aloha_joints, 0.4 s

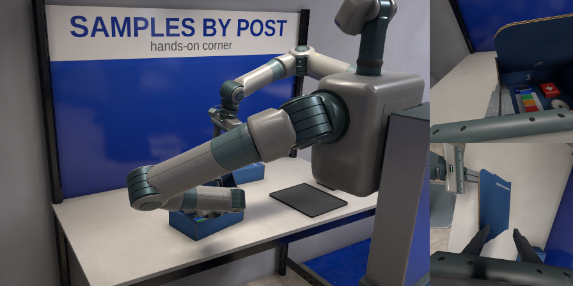R joints 101 14 -109 103 85 -72 5, 602 8 1070, 21 0 -98, 97 -9 21, 65. L joints 57 39 -111 122 -17 -87 109, 586 173 902, 88 1 -47, 2 -100 1, 2. Torso joints 836. Base. Camera -475 1025 1589, 70 -65 -30, -67 -74 3
[1.002, 0.674, -1.939, 2.121, -0.305, -1.521, 1.903, 0.02, 1.766, 0.243, -1.894, 1.792, 1.479, -1.254, 0.090, 0.51, 0.836, 0.000, 0.000, 0.000]

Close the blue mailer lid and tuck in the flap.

[1.000, 0.675, -1.938, 2.117, -0.309, -1.517, 1.908, 0.03, 1.732, 0.207, -1.913, 1.807, 1.430, -1.235, 0.073, 0.51, 0.836, 0.000, 0.000, 0.000]
